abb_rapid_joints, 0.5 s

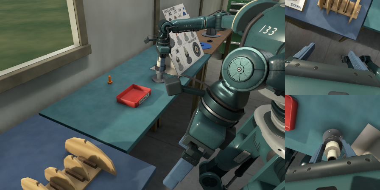R joints 44 77 -49 103 -101 84 8, 416 -427 82, 7 1 -100, 26 -96 0, 58. L joints 27 118 -24 141 -87 57 28, 334 353 221, 41 2 -91, -24 -96 -12, 110. Torso joints 427. Base. Camera 363 655 538, 12 -85 -51, -99 -14 -1
T_ROB_R: MoveAbsJ [44.2,77.3,-48.7,103.4,-100.6,84.4,7.6], vmax, fine, tool0;
T_ROB_R: g_MoveTo 58.2;
T_ROB_L: MoveAbsJ [27.5,118.1,-24.2,141.3,-87.1,56.6,28.0], vmax, fine, tool0;
T_ROB_L: g_MoveTo 110.0;
Set_torso [426.8];
Set_base [0.0,0.0,0.0];

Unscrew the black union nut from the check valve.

T_ROB_R: MoveAbsJ [45.0,76.8,-48.8,101.1,-97.7,86.0,-31.8], vmax, fine, tool0;
T_ROB_R: g_MoveTo 48.2;
T_ROB_L: MoveAbsJ [27.5,118.1,-24.2,141.4,-87.2,56.6,28.0], vmax, fine, tool0;
Set_base [-0.1,-0.2,0.0];
